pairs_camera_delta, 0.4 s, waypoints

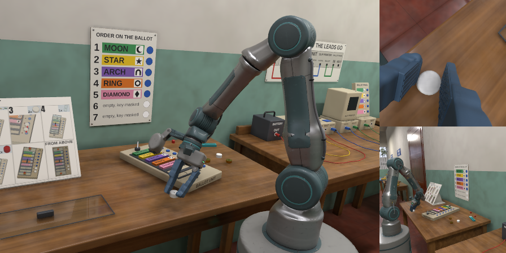R -62 200 1031, -43 88 -20, -87 -34 36, 26. Base. Camera 551, 10 -95 -28

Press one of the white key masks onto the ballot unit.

position x=+37 y=-57 z=+80 rotation rx=-0.2 ry=+22.6 rz=+9.4 grip=-26 | base forward=+0 left=-1 turn_left=+0.0
